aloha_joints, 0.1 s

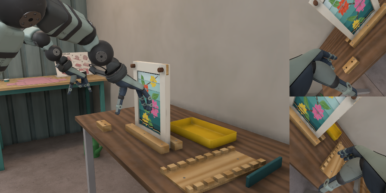R joints 151 43 41 118 54 -2 -22, 501 -233 220, 0 0 -100, 100 0 0, 81, tips 13 -10 103, 18 89 104, 3 90 105, -11 90 102. L joints 152 44 45 128 58 1 -13, 462 213 211, 0 0 -100, -100 0 0, 60, tips 13 10 103, 13 -87 104, 5 -36 63, -8 -33 57. Torso joints 596. Base. Camera 163 -909 422, 48 85 -21, 87 -50 -3
[2.658, 0.764, 0.784, 2.232, 1.012, 0.022, -0.235, 0.74, 0.013, 0.010, 0.103, 0.013, -0.087, 0.104, 0.005, -0.036, 0.063, -0.008, -0.033, 0.057, 2.635, 0.745, 0.717, 2.054, 0.941, -0.028, -0.386, 1.00, 0.013, -0.010, 0.103, 0.018, 0.089, 0.104, 0.003, 0.090, 0.105, -0.011, 0.090, 0.102, 0.596, 0.000, 0.000, 0.000]

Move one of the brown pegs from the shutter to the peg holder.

[2.657, 0.733, 0.790, 2.238, 1.006, 0.067, -0.265, 0.61, 0.013, 0.002, 0.104, 0.013, -0.078, 0.105, 0.005, -0.036, 0.062, -0.009, -0.033, 0.055, 2.635, 0.746, 0.717, 2.053, 0.941, -0.028, -0.387, 1.00, 0.013, -0.010, 0.103, 0.018, 0.089, 0.104, 0.003, 0.090, 0.105, -0.011, 0.090, 0.102, 0.596, 0.000, 0.000, 0.000]
